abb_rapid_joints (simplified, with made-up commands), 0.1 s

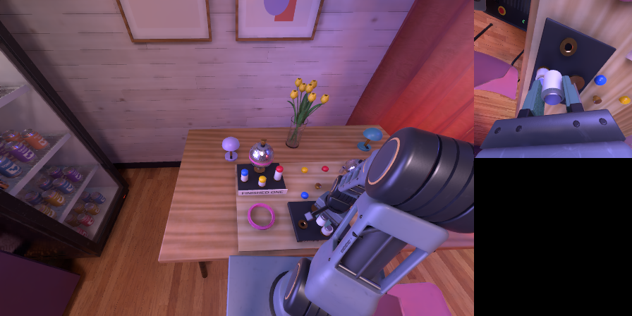R joints 31 13 139 -1 29 26, 312 -155 143, -1 0 -100, 83 56 -1, 33. Torso joints 498. Base. Camera 20 168 776, 68 1 -73, 2 -100 0
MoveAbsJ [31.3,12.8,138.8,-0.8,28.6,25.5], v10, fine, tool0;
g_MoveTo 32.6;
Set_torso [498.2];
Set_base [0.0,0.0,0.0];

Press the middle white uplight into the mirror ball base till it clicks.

MoveAbsJ [25.4,17.2,140.1,0.1,22.9,30.6], v300, fine, tool0;
g_MoveTo 1.2;
